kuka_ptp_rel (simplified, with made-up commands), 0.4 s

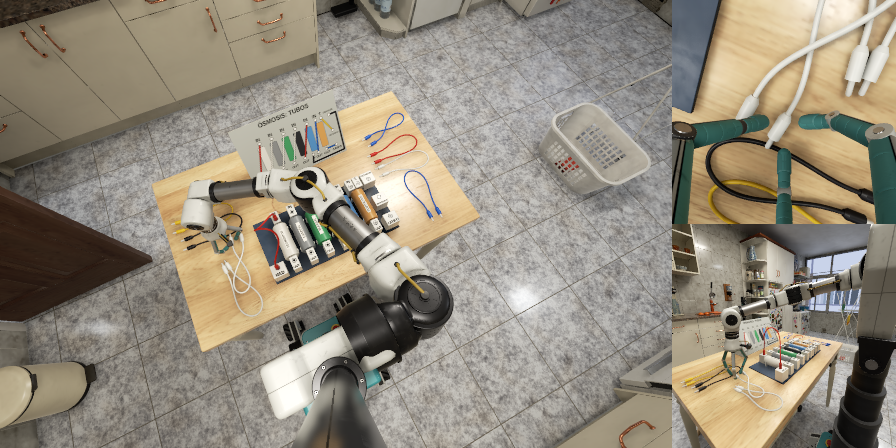R joints 78 -6 -102 55 -99 73 161, 544 181 23, 7 -1 -100, 12 99 0, 36, tips 0 -24 199, 21 12 199, -21 12 199. Torso joints 382. Base. Camera 47 -26 1121, 32 -16 -93, -44 -90 0

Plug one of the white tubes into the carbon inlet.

PTP_REL {A1 -0.44, A2 -0.33, A3 -0.15, A4 -0.81, A5 -0.13, A6 -0.35, A7 -0.35}
GRIP(35.6)
